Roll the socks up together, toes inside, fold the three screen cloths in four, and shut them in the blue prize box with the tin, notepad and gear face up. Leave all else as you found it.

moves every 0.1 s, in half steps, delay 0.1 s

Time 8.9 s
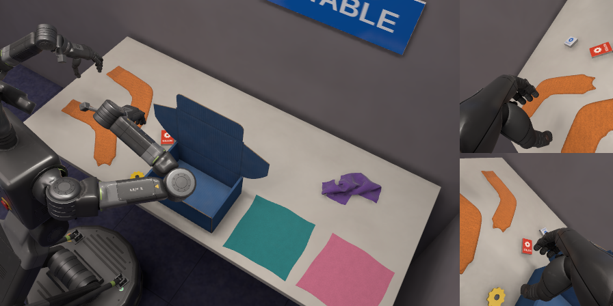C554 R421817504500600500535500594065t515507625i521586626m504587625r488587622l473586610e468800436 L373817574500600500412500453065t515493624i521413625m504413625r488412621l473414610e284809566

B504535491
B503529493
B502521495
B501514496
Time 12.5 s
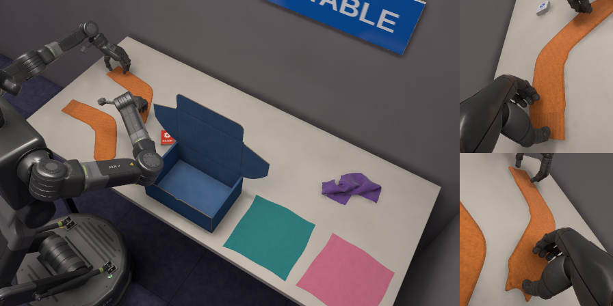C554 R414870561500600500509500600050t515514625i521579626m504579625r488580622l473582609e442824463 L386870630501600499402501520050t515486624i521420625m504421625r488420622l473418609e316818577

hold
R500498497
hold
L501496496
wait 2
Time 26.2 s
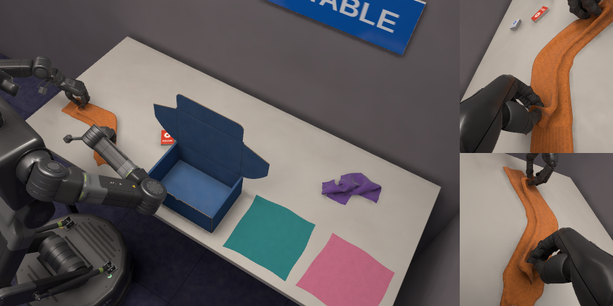C554 R388872520500600500491500600000t513555618i524551624m504560627r487550621l472552609e446833440 L353872575500600500400500500000t513452620i522442625m503442625r488447622l473446609e253817565

R500502497
L501498499
hold
hold
hold
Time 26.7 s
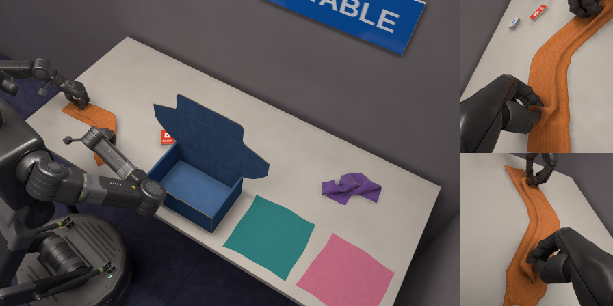C554 R387872519500600500491500600000t513555618i524551624m504560627r487550621l472552609e446833440 L353872575500600500400500500000t513452620i522442625m503442625r488447622l473446609e253817564

hold
R504500499 L503500500
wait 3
R501498499
hold
hold
L500498497
R497500497 L496498496
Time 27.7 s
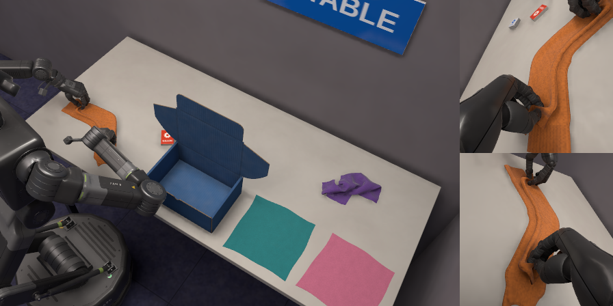C554 R388873519500600500491500600000t513555618i524551624m504560627r487550621l472552609e446833439 L353873575500600500400500500000t513452620i522442625m503442625r488447622l473446609e253817564

R493500493 L493500493
R489502492 L490500490
R490502490t506519488 L490500490
R494500492t505511494i496489495m501488495r500502500l500502500 L492498494t505482491i498516493m501509496r500499500l500499500
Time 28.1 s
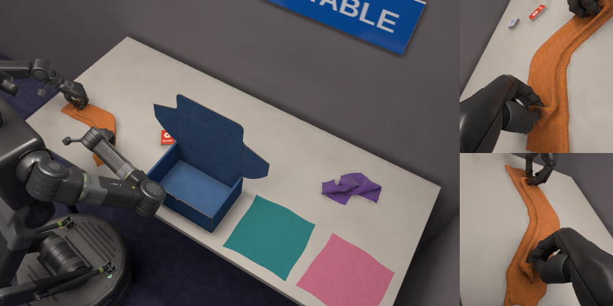C554 R386873519500600500491500600000t513555618i524551624m504560627r487550621l472552609e446834440 L352873574500600500400500501000t513452620i522442625m503442625r488447622l473446609e251815564

R499500493t503494502i497498499m500493497r500506500l500506500 Lt503500500i499506498m501503499r500495500l500495500
R501500493t502481506i499507501m500499498r500508500l499508500 L497498500t502512504i499500500m501499500r500493500l500494500
R501500493t504480506i499507501m500498498l500506500e507494499 L497500500t502514504i500499500l500494500
R501498493t506476505i499512501m500503499r500507500l500507500e507492499 L494498500t502516503i500496500m500496500r500494500l500494500
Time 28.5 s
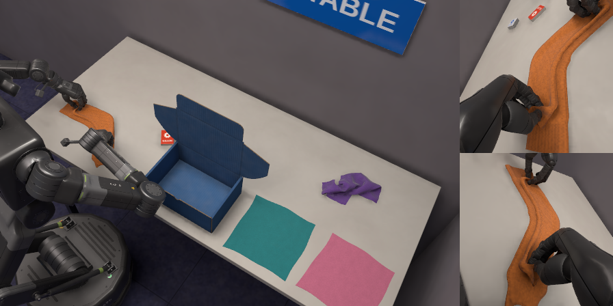C554 R386873517500600500491500600000t513545622i522555624m504558625r487557621l472559609e446834439 L350873574500600500400500500003t514459623i521442625m504441625r488442622l473441609e250814564

R500498494t502491502i499505501m500502501r500503500l501503500e503496497 L496498499t501507501i500497500m500498500r500498500l500497500
R501498496t500494500i500505500m500505500r500506500l500506500e501500496 L497498500t500505500i500495500m500496500r500495500l500495500
R503500494t499499500m500504500l500504500 L497500500t500501500i500498500m500498500r500498500l500497500
R503498494t499497500i500505500m500505500r500506500l500505500 L496498501t500504500i500495500m500495500r500495500l500495500
